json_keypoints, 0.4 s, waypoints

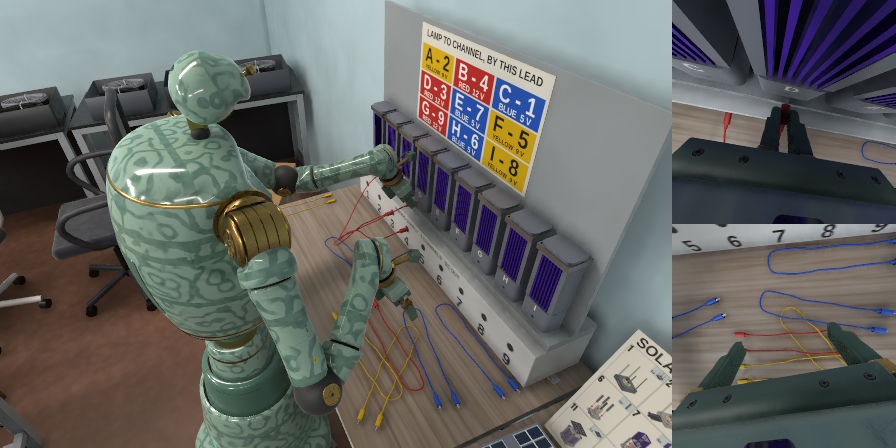R 360 -273 152, 37 1 -93, 0 -100 -1, 110. L 623 -1 180, 49 -9 -86, -17 -98 0, 11. Base. Camera -108 -829 981, 38 68 -63, 85 -53 -6
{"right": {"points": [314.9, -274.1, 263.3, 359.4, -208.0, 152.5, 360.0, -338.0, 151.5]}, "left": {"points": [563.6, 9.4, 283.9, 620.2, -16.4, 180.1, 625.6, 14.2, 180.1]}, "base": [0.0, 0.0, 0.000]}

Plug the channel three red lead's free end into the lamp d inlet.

{"right": {"points": [314.8, -273.9, 263.4, 359.3, -207.9, 152.6, 360.0, -337.9, 151.6]}, "left": {"points": [576.1, 7.2, 283.8, 633.4, -15.8, 180.1, 637.8, 9.3, 180.1]}, "base": [-0.1, 0.0, 0.000]}
